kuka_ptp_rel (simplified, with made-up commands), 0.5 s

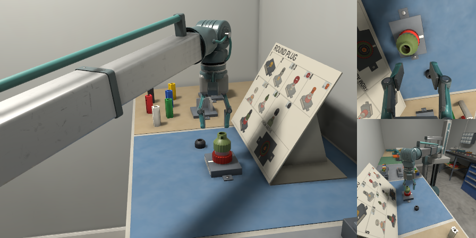R joints 41 96 258 251 0 -96 149, 780 -630 997, 0 0 -100, 17 98 0, 49. Torso joints 637. Camera -78 -467 1348, 93 -7 -36, -10 -99 -6

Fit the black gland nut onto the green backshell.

PTP_REL {A1 -3.37, A2 -3.19, A3 20.0, A4 20.3, A5 -0.20, A6 3.01, A7 -32.04}
GRIP(49.6)
